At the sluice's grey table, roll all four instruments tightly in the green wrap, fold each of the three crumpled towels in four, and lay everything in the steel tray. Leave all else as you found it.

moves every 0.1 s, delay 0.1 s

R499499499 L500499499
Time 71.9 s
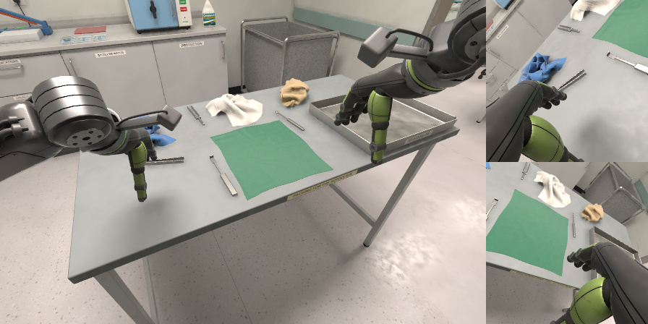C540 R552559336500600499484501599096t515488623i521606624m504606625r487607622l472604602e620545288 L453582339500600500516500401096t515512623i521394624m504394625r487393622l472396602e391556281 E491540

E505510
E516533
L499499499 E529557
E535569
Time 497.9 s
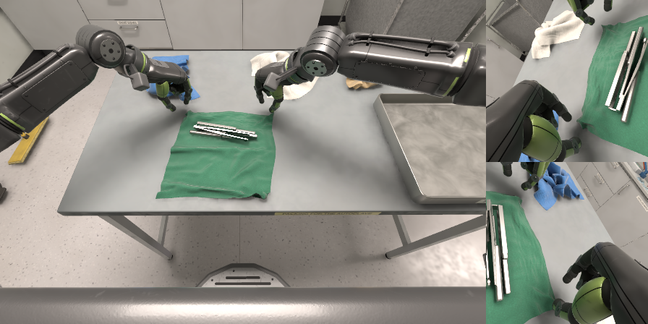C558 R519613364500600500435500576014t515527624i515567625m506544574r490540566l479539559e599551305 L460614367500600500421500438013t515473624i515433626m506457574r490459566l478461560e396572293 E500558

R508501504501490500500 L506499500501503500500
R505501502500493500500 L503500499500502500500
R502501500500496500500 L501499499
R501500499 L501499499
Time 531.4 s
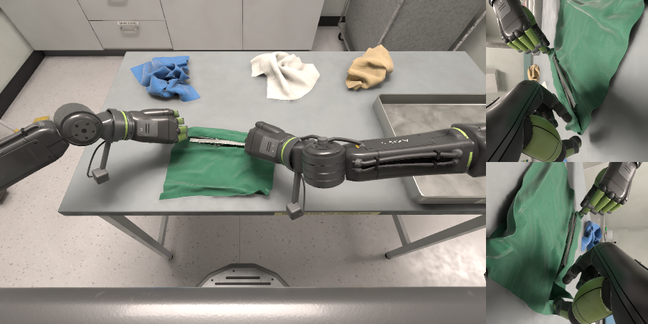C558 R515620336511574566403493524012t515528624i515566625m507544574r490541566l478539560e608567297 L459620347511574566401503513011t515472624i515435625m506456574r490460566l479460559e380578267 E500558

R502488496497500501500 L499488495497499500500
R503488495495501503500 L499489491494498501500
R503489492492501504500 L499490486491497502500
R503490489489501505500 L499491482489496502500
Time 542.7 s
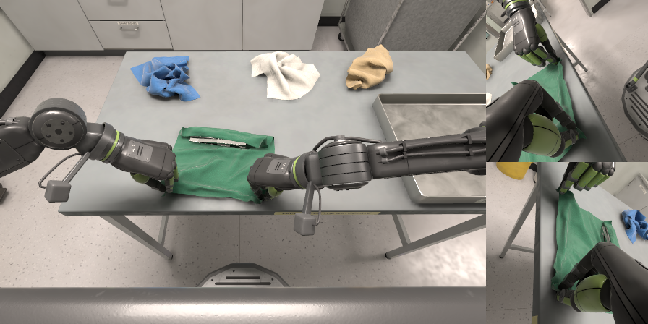C558 R514623304498600501411497545000t514540625i517552626m506543574r490540566l478539559e613563294 L461616306503600500400503500000t515462624i517450625m506455562r490457556l478458551e376570265 E500558

Rm500500497r500500497
Rt508526488m500500497r500500497l501500498
Rt510523490m500500497r500500497l500500498
R501498499t509520491m500500497r500500497l500500498
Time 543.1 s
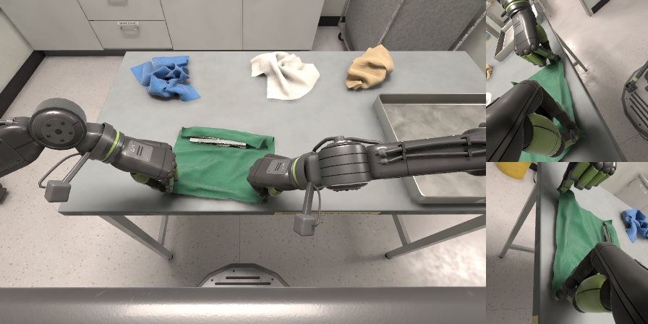C558 R514624304498600501411497545000t509552620i519538621m506544570r490540562l479540556e613563293 L461616306503600500400503500000t515462624i517450625m506455562r490457556l478458551e376570265 E500558

R500497499500499500500m500500497l500500498
R500495499500497500500i503484490m500500497r500501497l500501498
R500493499501496500500m500500497l500501498
R500491498500495500500m500500497l500501498
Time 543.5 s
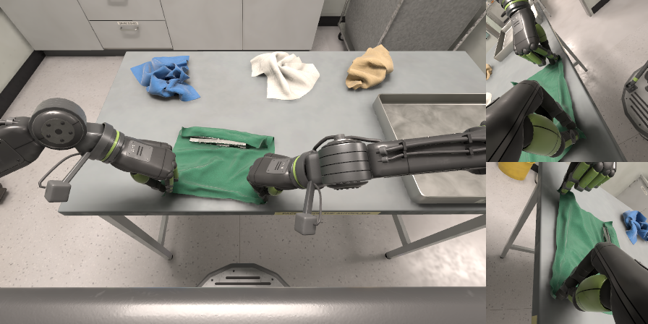C558 R514623303498600501410498543000t508552621i519538621m506545568r490540559l479540553e613562294 L461616306503600500400503500000t515462624i517450625m506455562r490457556l478458551e376570265 E500558

R499489498500494500500m500500497r500501498l500501498e500486503
R499489499500494500500m500500497e499486503
R499490498500494500500t507491504i498513505m500499498r499502500l501500500e500489502
R500492498500495500500m500498502r499500504l501499504e499492501
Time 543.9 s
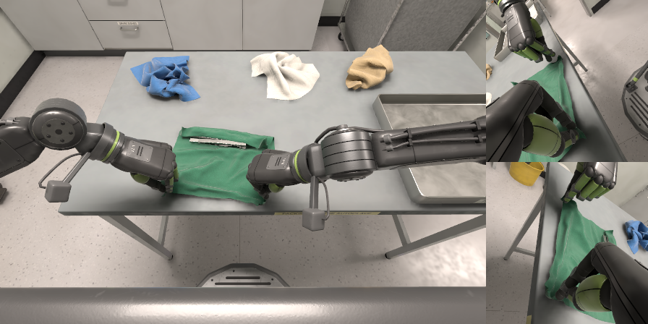C558 R513619303498600501407498536000t508552621i519538620m506546566r490541556l478542551e613558295 L461617306503600500400503500000t515462624i517450625m506455562r490457556l478458551e376570265 E500558

R500494499500497500500t507492503i498511504m500497505r500499506l501498506e499494501
R500496499500498501500m500498506r500498507l500498506
Rt507495502i499508503m500499506r500499505l500499504
R501499499500500500500t507500500i500503501m500501500r500500499l500500499
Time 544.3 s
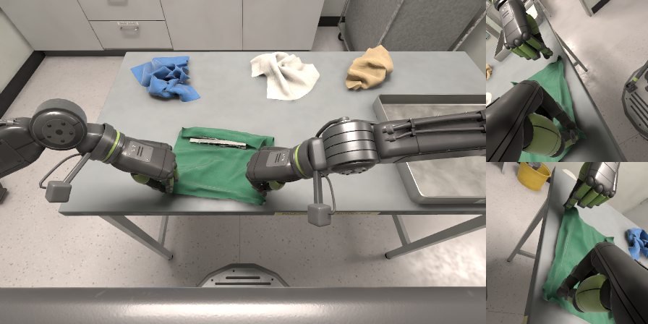C558 R513617303497600501405497531000t508548622i518542622m506543569r490541562l479540557e613555295 L461617306503600500400503500000t515462624i517450625m506455562r490457556l478458551e376570265 E500558

Rt506499501i500504502m500501498
Rm500500499r500500499l500500499
Rt504498501i501506503
Rt502488504i500515505m500498508
Rt498469505i501536507m499507531l501500500
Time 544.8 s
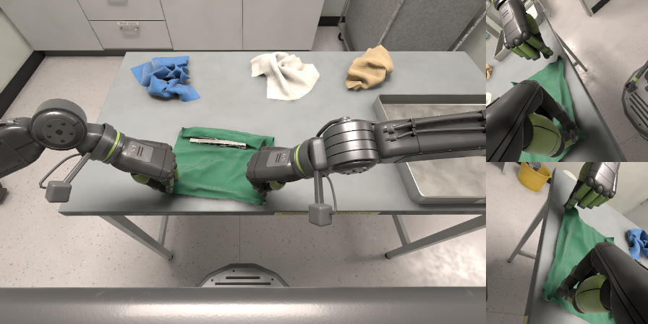C558 R513617303497600501405497531000t508549621i519542622m506544570r490540562l478539556e613555295 L461617306503600500400503500000t515462624i517450625m506455562r490457556l478458551e376570265 E500558

Rt498453503i505555502m499533549r500500502l501500501
Rt504456500i506549497m500557544l501500502
Rt507466497i505530495m501551524r500500502l500500502
Rm501532506r500500502l500500502
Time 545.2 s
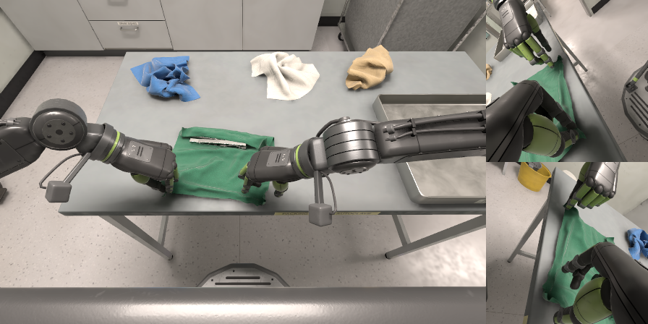C558 R513617303497600501405497531060t507507626i523591628m505572620r490540564l479539558e613555295 L461617306503600500400503500000t515462624i517450625m506455562r490457556l478458551e376570265 E500558

Rt503491498i500506498m501514500
hold
Rt501498499
Rt501505501i500494501m500495500
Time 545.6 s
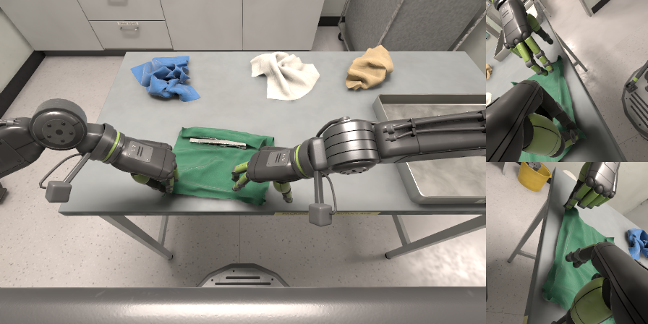C558 R513617303497600501405497531096t514488623i525605625m506605626r490540566l479539560e613555295 L461617306503600500400503500000t515462624i517450625m506455562r490457556l478458551e376570265 E500558

R500499499500497499500t501515502i499487501m500489500
R499500500500495499500t501516501m500489500
R499500500500494499500t500513501m500489500
R499500499500494499500t500510500i500493499m500489500
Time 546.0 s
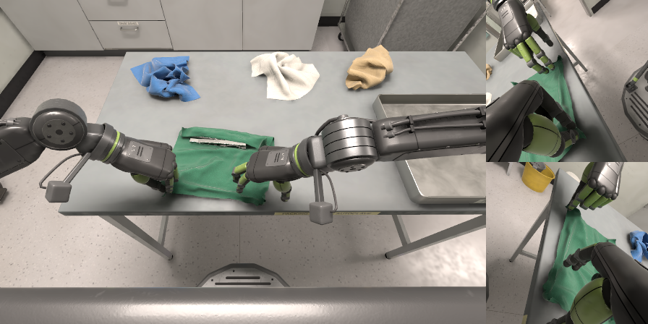C558 R513617303498600500404498527079t515500625i524592627m506596626r490540566l479539560e612554295 L461617306503600500400503500000t515462624i517450625m506455562r490457556l478458551e376570265 E500558

R499500499500494499500t500512500i500490500m500488500
R499500499500494499500t500512500i500489500m500488500
Rt500510500i500489500m500488500
R500499499t500509500i500489500m500488500
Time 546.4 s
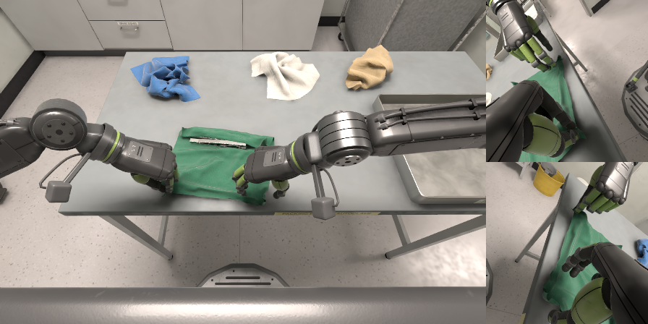C558 R512618303500600500402500518053t515514625i523583626m506582626r490540566l479539560e611553297 L461617306503600500400503500000t515462624i517450625m506455562r490457556l478458551e376570265 E500558

Rt500505500m500496500
Rt501506499i500496499m500496499r500500499l500500499
Rt500503500i500495500m500496500r500500501l501500500
Rt500507498i500495499m500495499r500500499
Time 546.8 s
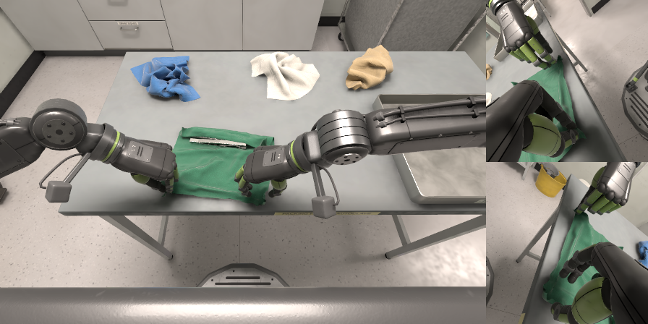C558 R512618303500600500401500517035t515523625i523572626m506573625r490540566l479539559e611552297 L461617306503600500400503500000t515462624i517450625m506455562r490457556l478458551e376570265 E500558

Rt501517495i499490498m500491497r500500497l500500498
Rt500504499i500498499m500498499r500500499l499500500
Rt501507498i500497499m500496499r500500499l500500499
Rt499490503i501504502m500504502r500500502l500500502
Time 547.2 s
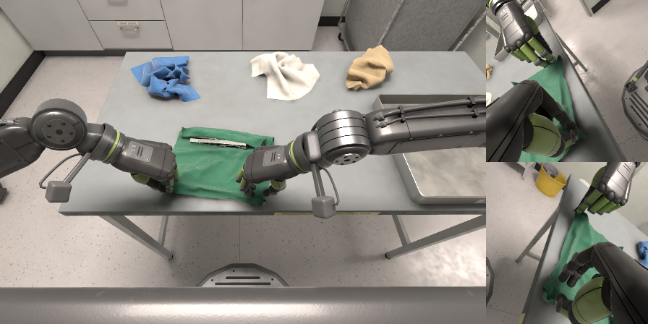C558 R512618303500600500401500517014t516535621i523564624m506565623r490540564l478539558e611552297 L461617306503600500400503500000t515462624i517450625m506455562r490457556l478458551e376570265 E500558

hold
Ri500503501
Ri500501500
R501500499
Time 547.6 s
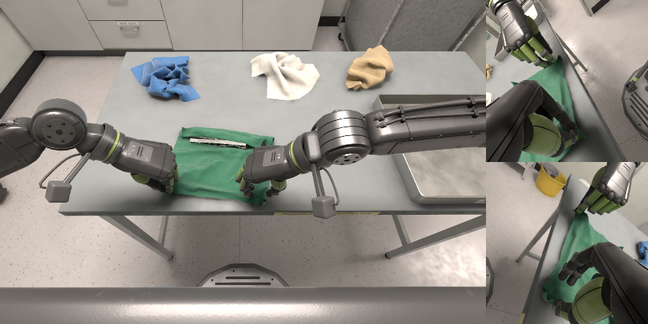C558 R512618303500600500401500517027t515526624i524568626m506568625r490540566l478539560e611552297 L461617306503600500400503500000t515462624i517450625m506455562r490457556l478458551e376570265 E500558

R501501499
R501503499
R500504499
R500505499
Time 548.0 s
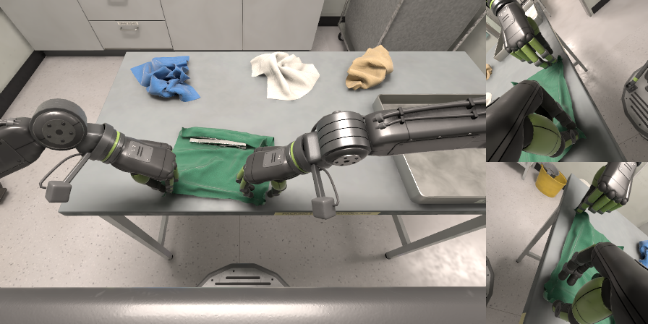C558 R512619303500600500401500517028t515525624i524568626m506568625r490540566l478539560e611553297 L461617306503600500400503500000t515462624i517450625m506455562r490457556l478458551e376570265 E500558

R500506499
R501507499
R501507499
R501506499
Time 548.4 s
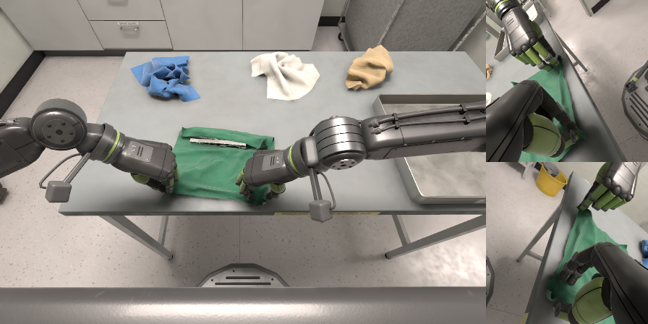C558 R512621303500600500401500517028t515525624i524568626m506568625r490540566l478539560e610555297 L461617306503600500400503500000t515462624i517450625m506455562r490457556l478458551e376570265 E500558

R500505499
R500503499
R501501499
R501500499
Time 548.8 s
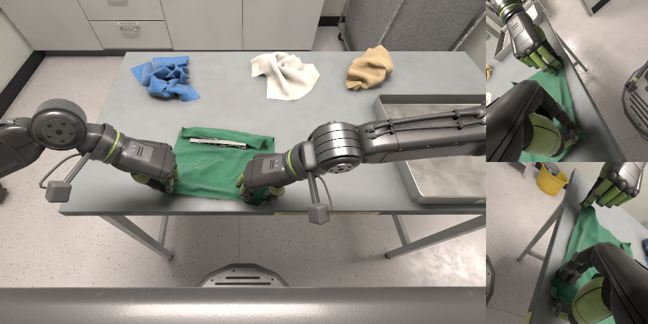C558 R512624303500600500401500517028t515525624i524568626m506568625r490540566l478539560e610557297 L461617306503600500400503500000t515462624i517450625m506455562r490457556l478458551e376570265 E500558

hold
hold
R500500499t500506500i500495500m500495500 L502499499
R499500499 L504500499
Ri500494500m500495500 L505501499
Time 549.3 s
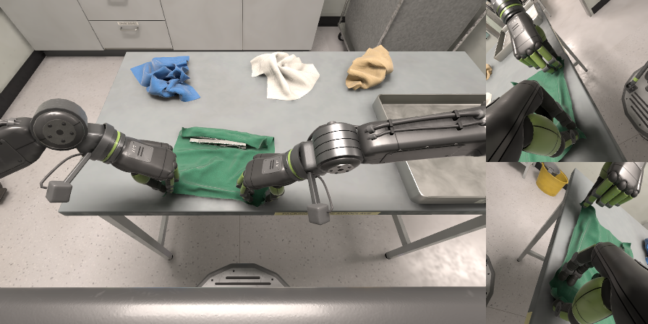C558 R512624303500600500401500517024t515527625i524566626m506566625r490540566l478539560e610557297 L462617306503600500400503500000t515462624i517450625m506455562r490457556l478458551e376570265 E500558

R499500500t500505500i500494500m500495500 L504501499
R499500500t500505500i500494500m500495500 L504501499
R499500499t500505500i500494500m500495500 L504501499
Rt500505500i500494500m500495500 L503501499
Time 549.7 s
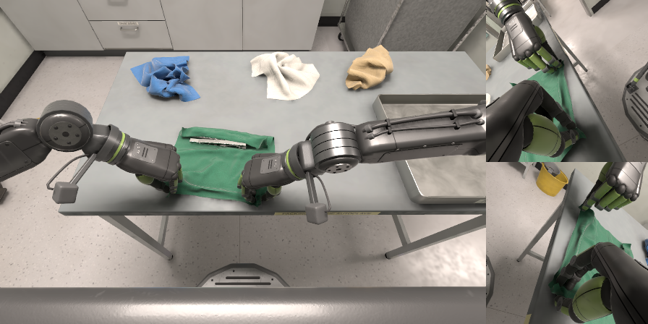C558 R511624303500600500401500517012t515533625i524559626m506560625r490540566l478539560e609557298 L463618306503600500400503500000t515462624i517450625m506455562r490457556l478458551e377571266 E500558

Rt500506500i500494500m500495500
Rt500506500i500494500m500495500
Rt500506500i500494499m500495500
Rt501508500i500494499m500495500
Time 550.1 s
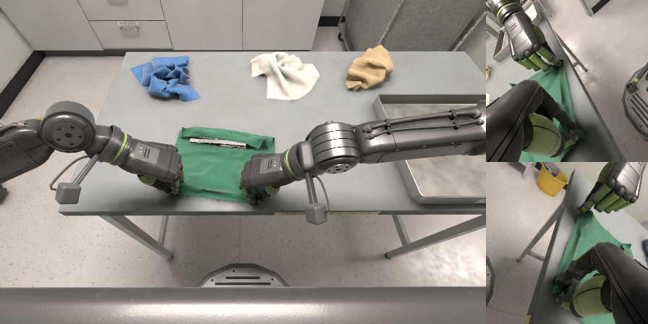C558 R511624303500600500401500517000t514538625i524552626m506554626r490540566l478539560e609557298 L464618306503600500400503500000t515462624i517450625m506455562r490457556l478458551e377572267 E500558

Rt501508499m500494499
Rm500496499
Rt502517494i497493497m499491496r500500499l501500499
Rt503528489i495488495m498487493r500500497l501500497
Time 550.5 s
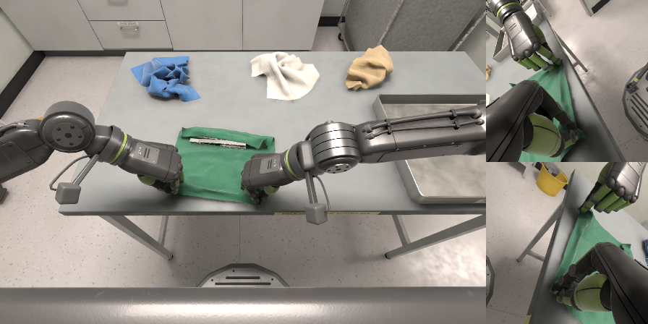C558 R511624303500600500401500517000t515539626i525549625m507551626r490540566l478539560e609557298 L464618306503600500400503500000t515462624i517450625m506455562r490457556l478458551e377572267 E500558

Rt504536484i494485493m498483491
Rr500500497l501500497
R501500499r500500497l501500497
R501499499 L500498499
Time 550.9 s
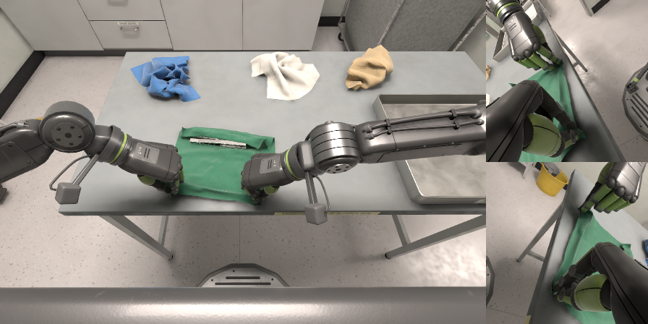C558 R511624303500600500401500517000t514540626i524547625m506550626r490540562l479539557e609557298 L464618306503600500400503500000t515462624i517450625m506455562r490457556l478458551e377572266 E500558

R501496499i494487494r500500497l500500498 L499498499
R502492498r500500497l500500498 L498497499
R502490498l500500498 L498497498
R501489498r500501498l500501498e502490500 L498497498
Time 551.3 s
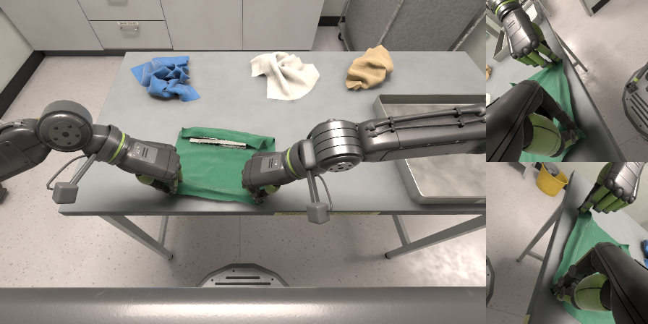C558 R512622303500600500401500517000t515542626i525547625m506549626r490540559l479539554e610556297 L463617306503600500400503500000t515462624i517450625m506455562r490457556l478458551e377571266 E500558

R501489498 L498498498
R501490498l500501499 L498498499
R501492498r499501499l500501499 L499498499
R501495498 L499498499
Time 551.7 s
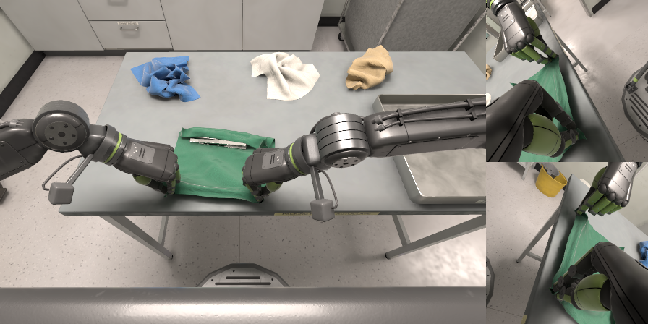C558 R512618302500600500401500517000t515542626i525547625m506549626r491541557l479540552e610553297 L462617306503600500400503500000t515462624i517450625m506455562r490457556l478458551e376571265 E500558

Rr499501499l500501499
R501498499r500501499
Rr500502499
hold
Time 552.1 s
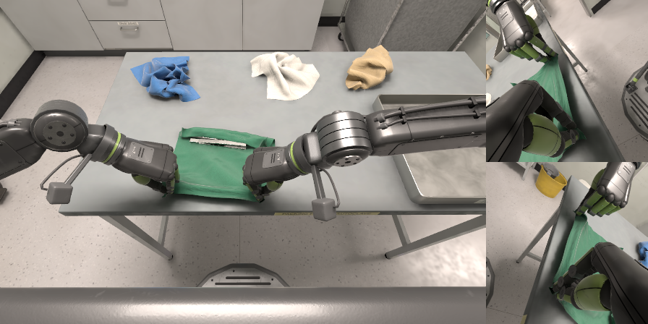C558 R512617302500600500401500517000t515542626i525547625m506549626r490542556l478542551e610552297 L462617306503600500400503500000t515462624i517450625m506455562r490457556l478458551e376570265 E500558

hold
R501498500500501500500 L501496500500499500500
R501495501500502500500 L501493501500498501500
R501490502500504500500 L501488503500496501500
R502486504500507500500 L502483505500494501500
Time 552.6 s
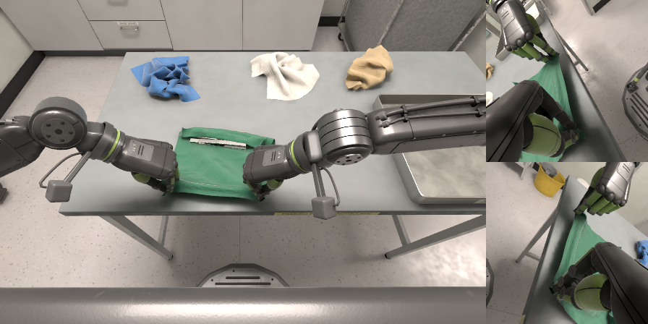C558 R512616303500600500402500519000t515542626i525547625m506549626r490543556l478542551e611552297 L462615306502600500400502498000t515462624i517450625m506455562r490457556l478458551e376570265 E500558

R502483506500509500500 L502479507500492501500
R502480508500510500500 L502476510500491501500
R502479510500510500500 L503474512500491501500
R503479512500510500500 L503475514500491501500
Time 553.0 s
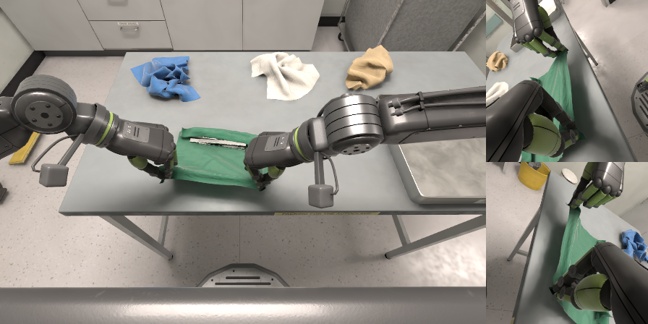C558 R513608306500600500405500532000t515542626i525547625m506549626r490543556l478542551e611549296 L462606310501600500401501485000t515462624i517450625m506455562r490457556l478458551e377568268 E500558

R503480513500510500500 L503477516500491501500
R503481514500510500500 L503478517500491500500
R503482515500510500500 L503479518500491500500
R503483517500510500500t504530486i494488494m499488492e499488500 L503480520501491500500
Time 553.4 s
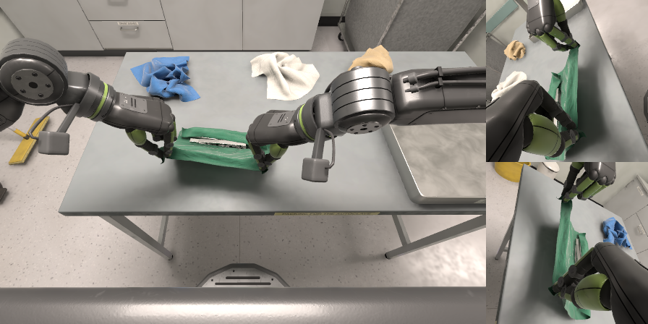C558 R514600312500600500411500546000t515546625i525547624m506546625r490543556l478542551e612545296 L464596318500600500404500472000t515462624i517450625m506455562r490457556l478458551e379567273 E500558

R503485518500510500500 L503482522501492500500
R503486519500510500500 L504484522500492500500
R503487520501510500500i495486494 L504486523500491500500
R503489520501510500500 L504488524500491501500
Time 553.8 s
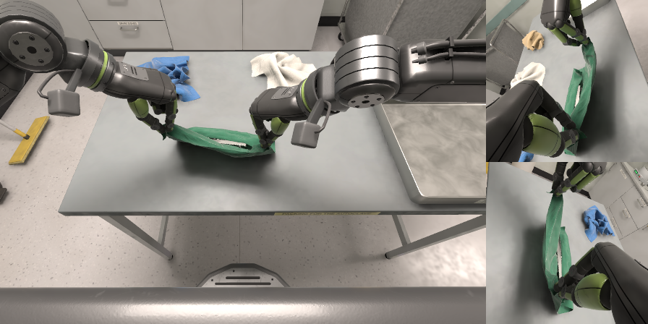C558 R515594321500600500420500559000t514546625i524548625m505546624r490543556l478542551e611540296 L465589328500600500408500460000t515462624i517450625m506455562r490457556l478458551e383565280 E500558

R504491521500510500500 L505490525500491500500
R504492522500510501500i495485493 L505491526501491500500
R504494522500510500500 L504493526501491500500
R504495521501510500500 L504495525501491500500
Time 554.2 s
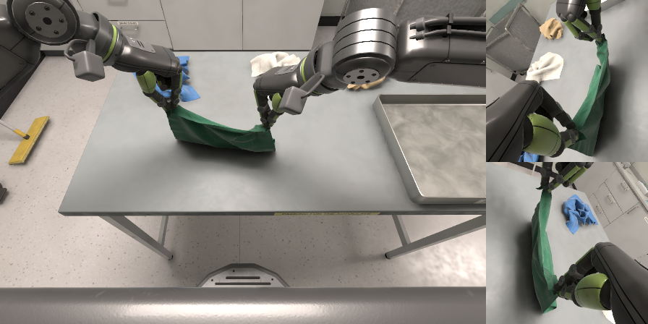C558 R516591331500600500430500571000t515546625i525548625m505546624r490543556l478542551e609539297 L467585339500600500415500448000t514462624i517450625m506455562r490457556l478458551e388565287 E500558

R503496519501510500500e494496504 L504497523500491500500
R503498517500509500500i493487494e494496504 L503498520500492500500
R502499513500507500500 L502498515501494500500
R502499508501504500500 L502498509501496500500
